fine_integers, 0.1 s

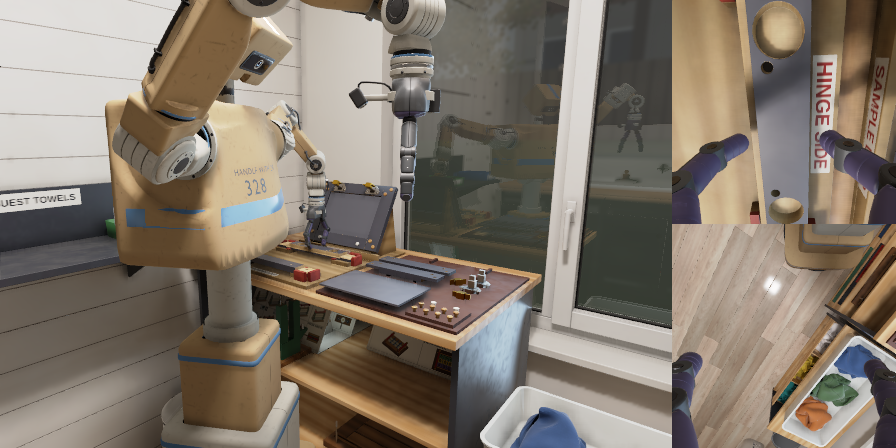R 404 -243 1242, 0 0 -100, 0 100 0, 126, tips 0 -74 146, 0 74 147. L 52 665 922, 0 0 -100, 49 87 0, 57, tips 0 37 146, 0 -36 146. Base. Camera 420 -899 1310, -18 96 -19, 98 18 0
40408,-24307,124177,-16,-31394,16,12610,0,-7441,14611,0,7366,14673,5195,66520,92158,7992,30379,-36,5653,0,3681,14552,0,-3632,14619,0,0,0

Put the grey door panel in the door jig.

40369,-24366,124180,-18,-31401,-1,12610,0,-7436,14613,0,7360,14675,6473,65232,94172,8385,30134,5,5642,0,3699,14553,0,-3594,14615,5,-2,-2
